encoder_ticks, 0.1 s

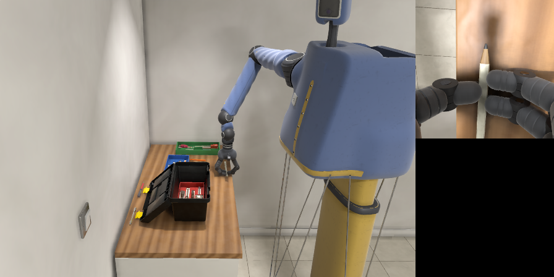R joints 69 90 -124 118 -38 -23 115, 308 -600 4, 0 0 -100, 99 -14 0, 3, tips 0 -15 158, 15 11 160, -15 11 160. Torso joints 909. Base. Camera 718 1294 1061, -14 -91 -39, -99 15 1
2828,3070,637,3388,1620,1787,3352,3,0,-15,158,15,11,160,-15,11,160,909,0,0,2048

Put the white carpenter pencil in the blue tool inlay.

2832,3080,646,3398,1606,1787,3353,0,0,-11,156,15,8,159,-15,9,159,909,0,0,2048
